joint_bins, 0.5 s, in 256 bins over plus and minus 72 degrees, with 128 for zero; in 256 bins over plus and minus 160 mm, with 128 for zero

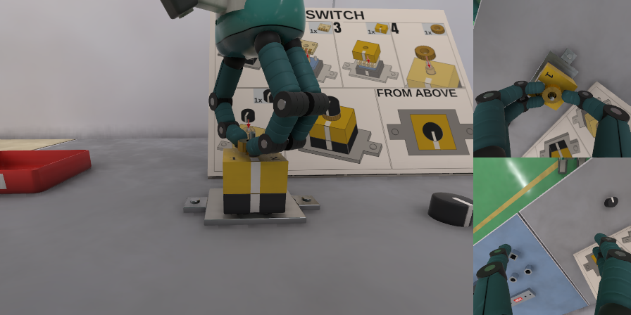R joints 132 80 -76 104 112 -100 -34, 489 -235 176, 0 0 -100, 0 100 0, 126, tips 0 -75 146, 12 74 147, -12 74 147. L joints 146 70 -103 134 -72 70 149, 368 125 58, 0 0 -100, 48 88 0, 23, tips 0 22 129, 12 -18 131, -12 -18 131. Torso joints 334. Base. Camera 172 42 105, 86 44 -24, 45 -89 0

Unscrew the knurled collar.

128 128 128 128 128 128 128 255 128 128 128 128 128 128 128 128 128 120 129 137 128 126 133 25 55 128 128 128 128 127 128 128 127 128 128 128 128 128
